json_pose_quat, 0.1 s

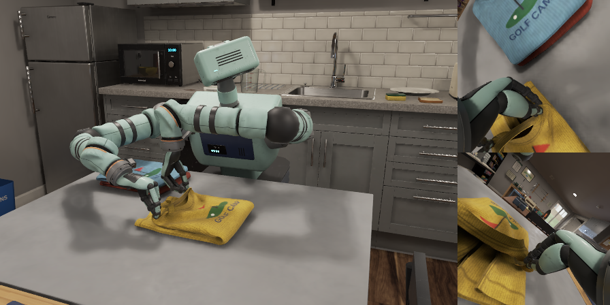R 637 -1 844, 0 40 -92, 24 89 39, 0, tips 9 36 103, 17 37 103, 2 43 107. L 482 -1 844, 0 64 -77, -14 76 63, 0, tips 13 -37 105, 19 -47 105, 4 -37 103. Base. Camera 1373 455 1242, -90 -33 -28, -35 94 0
{"right": {"position": [0.637, -0.001, 0.844], "rotation": [0.025, -0.120, -0.971, -0.204], "gripper": 0.000, "thumb": [0.009, 0.036, 0.103], "index": [0.017, 0.037, 0.103], "middle": [0.002, 0.043, 0.107]}, "left": {"position": [0.482, -0.001, 0.844], "rotation": [0.024, -0.064, 0.939, 0.337], "gripper": 0.000, "thumb": [0.013, -0.037, 0.105], "index": [0.019, -0.047, 0.105], "middle": [0.004, -0.037, 0.103]}, "base": [0.000, 0.000, 0.000]}

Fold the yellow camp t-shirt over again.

{"right": {"position": [0.636, -0.004, 0.841], "rotation": [0.026, -0.120, -0.971, -0.206], "thumb": [0.018, 0.068, 0.083], "index": [0.015, 0.018, 0.091], "middle": [0.005, 0.026, 0.097]}, "left": {"position": [0.482, -0.004, 0.841], "rotation": [0.026, -0.066, 0.938, 0.339], "thumb": [0.018, -0.073, 0.082], "index": [0.016, -0.024, 0.093], "middle": [0.004, -0.030, 0.098]}}
